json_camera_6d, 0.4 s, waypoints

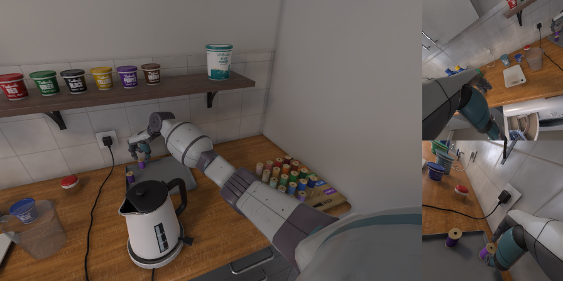R -338 84 948, -10 83 55, -93 -27 24, 19, tips 21 31 154, 22 86 155, 8 54 92. L -604 297 98, 0 85 52, 64 40 -66, 119, tips 21 14 152, 30 -130 154, 6 -130 154. Base. Head -39 32. Camera 631, 0 -85 -52
{"right": {"position": [-0.338, 0.084, 0.948], "rotation": [-0.342, 0.491, -0.801, -0.935, -0.265, 0.236], "gripper": 0.019, "thumb": [0.021, 0.031, 0.154], "index": [0.022, 0.086, 0.155], "middle": [0.008, 0.054, 0.092]}, "left": {"position": [-0.604, 0.297, 0.098], "rotation": [0.772, -0.332, 0.542, 0.636, 0.404, -0.658], "gripper": 0.119, "thumb": [0.021, 0.014, 0.152], "index": [0.030, -0.130, 0.154], "middle": [0.006, -0.130, 0.154]}, "base": [0.000, 0.000, 0.000], "head": [-0.689, 0.551]}

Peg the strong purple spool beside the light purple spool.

{"right": {"position": [-0.339, 0.092, 0.953], "rotation": [-0.342, 0.492, -0.800, -0.935, -0.267, 0.235], "gripper": 0.019, "thumb": [0.021, 0.032, 0.154], "index": [0.022, 0.084, 0.155], "middle": [0.009, 0.054, 0.092]}, "left": {"position": [-0.604, 0.297, 0.098], "rotation": [0.772, -0.332, 0.542, 0.635, 0.404, -0.658], "gripper": 0.119, "thumb": [0.021, 0.014, 0.152], "index": [0.030, -0.130, 0.154], "middle": [0.006, -0.130, 0.154]}, "base": [0.000, 0.000, 0.000], "head": [-0.688, 0.551]}
